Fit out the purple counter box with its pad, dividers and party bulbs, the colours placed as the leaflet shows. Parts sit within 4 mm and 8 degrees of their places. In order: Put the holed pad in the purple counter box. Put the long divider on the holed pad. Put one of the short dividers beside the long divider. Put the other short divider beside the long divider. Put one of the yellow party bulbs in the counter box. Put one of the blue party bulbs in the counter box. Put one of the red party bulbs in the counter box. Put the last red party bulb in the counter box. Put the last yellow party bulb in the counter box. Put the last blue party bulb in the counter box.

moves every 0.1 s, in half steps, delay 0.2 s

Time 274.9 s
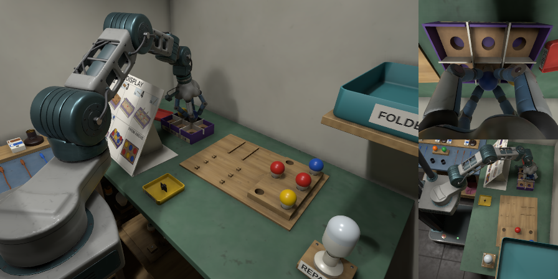C532 R484617495519596522495479598037t500472656i529500657m500528656r473500657e449527420

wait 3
Rt500505498i491499496m500492497r509499496
Rt500501500i501500500m500501500r501500500
Rt500498500i502500500m500502500r498500500
Rt500497500i502500500m500502500r497500500
hold
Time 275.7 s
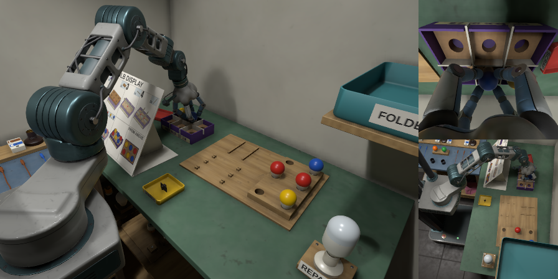C532 R484618494524594526494475597039t500471657i530500657m500529657r472500657e445523418

Ri501500500m500501500
R498486497i502500500m500502500r498500500
R492462491t500499500m500502500r498500500
R494440484500502500500t500498500m500502500r498500500
R507426478t500498501m500502501
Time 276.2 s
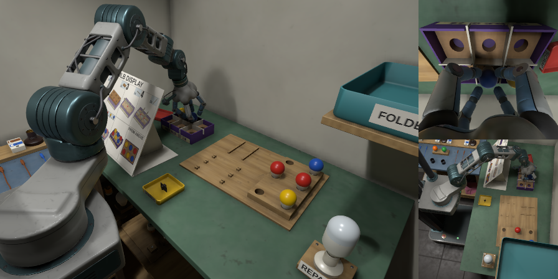C532 R484616494524594526494475596044t500468657i532500657m500531657r469500657e445523417

R531436460500504500500t500499501
R555462434499506498500
R569486415499506498500r499500500
R572498410500504500500
R574500409500504500500
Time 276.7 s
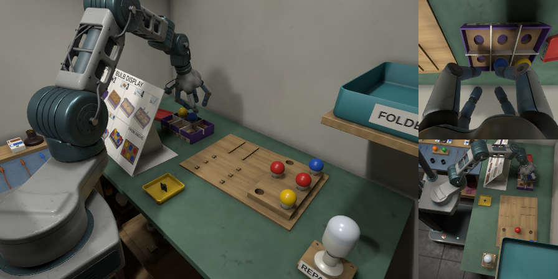C532 R490602482525593526497474597048t500467657i533500657m500534658r467500657e445513408

R574500409500504500500
R572498410500506500500
R572498410500506500500
R572500410499504498500e525488459
R572500410499504498500e526490461
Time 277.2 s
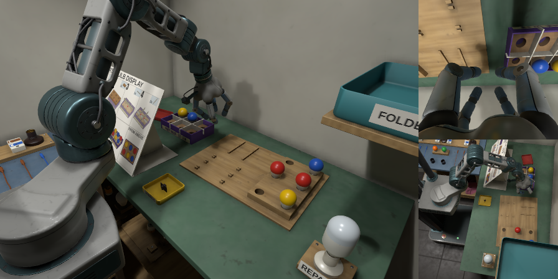C532 R509602459527593525500473596048t500467658i533500657m500534658r466500657e453505395

R571498412500506500500e529490461
R574500409500506500500
R574500409500504500500
R572500410502504499500
R571498409502506499500
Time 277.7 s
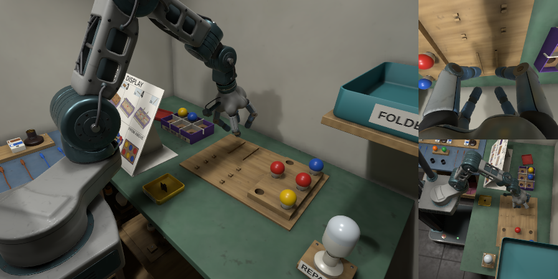C532 R528602436529593524504473596048t500467658i533500657m500534658r466500657e461502384

R571498409
R571500412499504498500
R568500418499504498500
R555506432500504500500
R544518447500504500500
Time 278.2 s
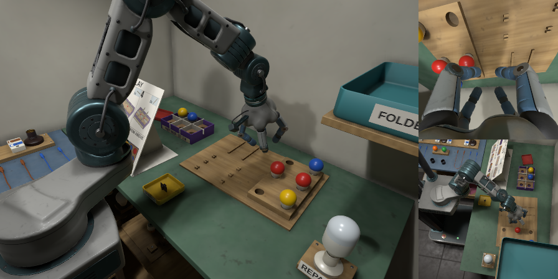C532 R547602413531592524507473596048t500467658i533500657m500534658r466500657e471501374

R530526466
R515528483
R506520494
hold
R500502500
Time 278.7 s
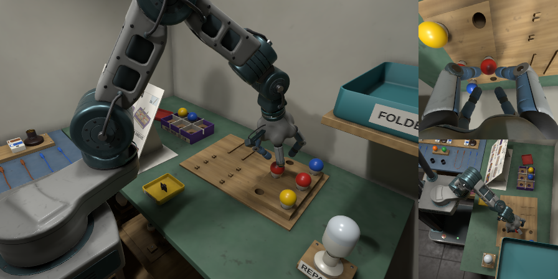C532 R555607403531592523509473596048t500467658i533500657m500534658r466500657e480503369

hold
hold
hold
R501524502t500498500i503500500m500502500r498500500
R501546504
R499552503
